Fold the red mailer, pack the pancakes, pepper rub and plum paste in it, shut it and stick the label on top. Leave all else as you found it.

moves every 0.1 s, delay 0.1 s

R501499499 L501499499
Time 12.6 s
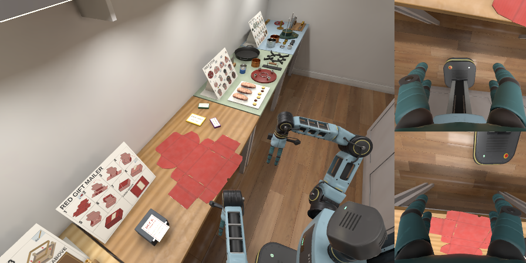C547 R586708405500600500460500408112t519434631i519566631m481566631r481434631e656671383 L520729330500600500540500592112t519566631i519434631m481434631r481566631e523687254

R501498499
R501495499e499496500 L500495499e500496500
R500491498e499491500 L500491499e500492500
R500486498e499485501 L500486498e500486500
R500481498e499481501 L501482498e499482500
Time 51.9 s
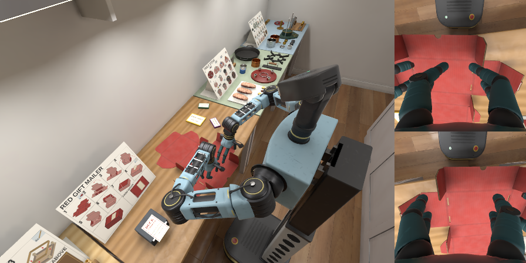C547 R527733427495600493438491422112t519434631i519566631m481566631r481434631e594667472 L502733395506600507438509422034t519523631i519473633m481440631r481549631e471667321

R470504510502500499500r500512500 L497501496499500501500i500505498
R452507517503500498500m500489499 L495501494
R443507520504500497500t500510499i500491499m500490499r500510499e453498481 L493502492498500501500
R445511518504500497500t500504500i500497500m500498500r500503500 L493501492498500502500
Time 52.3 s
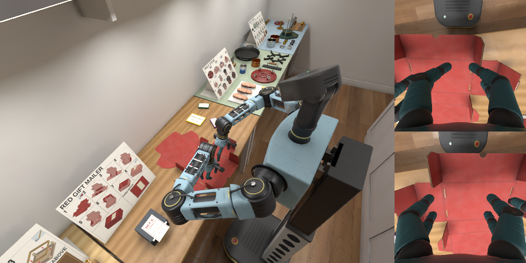C547 R514735432498600496438495422090t519447631i519554632m481553631r481447632e583668468 L501733394505600506438507422029t519522631i519477631m481440631r481549631e471666320

R452517515504500498500t500508500i500488501m500488501r500512501 L494501492
R464530509504500499500t500504500i500497500m500495500r500503500 L495501493498500502500
R477544502i500497500r500503500 L495501492
R488549498i500500499m500498500r500501500 L494501492498500501500
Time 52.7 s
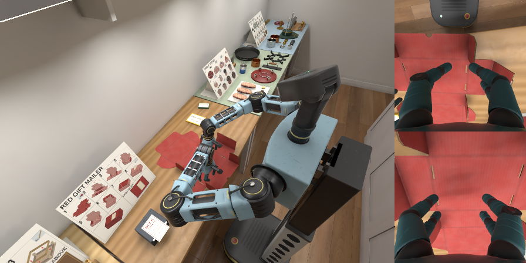C547 R500745436501600500438500422077t519454631i519547632m481546631r481453632e570670459 L498734391503600503438504422029t519522631i519477631m481440631r481549631e471666319

R495545497t500512499i500482499m500482499r500518499 L494501492498500501500
R499535497t500499500i500499499m500501500r500501499 L494502493498500502500
R501525498t500498500m500503500 L494502493498500502500
R502516499 L495503494
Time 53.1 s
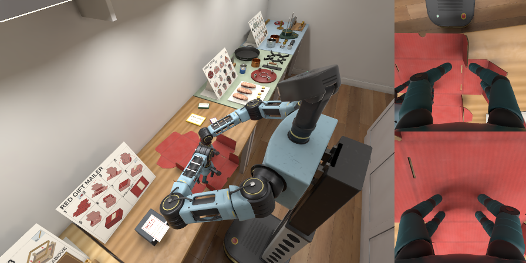C547 R498758435501600500438500422069t519457631i519542631m481541631r481459631e568676453 L496735388501600501438502422029t519522631i519477631m481440631r481549631e471666317

Ri500504500 L496506495499500501500
R502508500m500506500 L497513497
Rt500498500m500507500 L498520500
Rm500508500 L500524502
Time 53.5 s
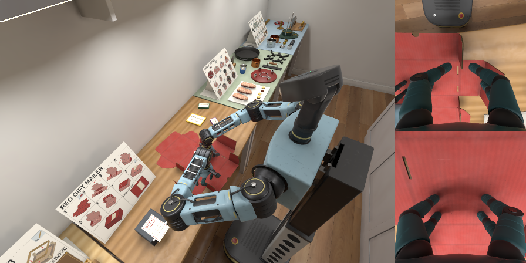C547 R498758435499600500438500422074t519455631i519545631m481541631r481454631e568677453 L495739387500600500438501422029t519522631i519477631m481440631r481549631e471667316

Ri500501500m500509500 L501525502
Rt500497500 L502520501
Rm500510499 L501512501
Rm500511499
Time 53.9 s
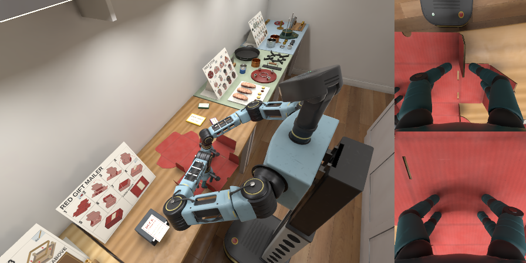C547 R498758435499600500438500422074t519455631i519546631m481542631r481454631e568677453 L495746387500600500438500422029t519522631i519477631m481440631r481549631e472670318

Rt500496500m500511499
Rm500502500
Rt500497501i500502501m500496501
Ri500503501
